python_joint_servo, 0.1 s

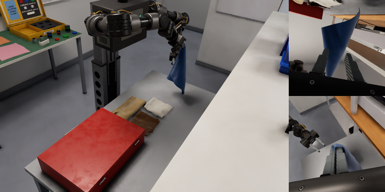R joints 112 28 -100 117 -33 4 109, 494 29 403, 16 75 -64, 98 -21 0, 2. L joints 44 68 -102 124 27 11 45, 407 189 177, 50 -86 -9, 86 51 0, 36. Torso joints 795. Base. Camera 1027 -1113 941, -45 66 -60, 80 60 7
right.servo_j([1.955, 0.496, -1.739, 2.034, -0.576, 0.071, 1.911])
right.gripper.move(0.002)
left.servo_j([0.762, 1.187, -1.786, 2.162, 0.474, 0.187, 0.794])
left.gripper.move(0.036)
torso.move(0.795)
base.move(0.000, 0.000, 0.000)

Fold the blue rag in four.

right.gripper.move(0.000)
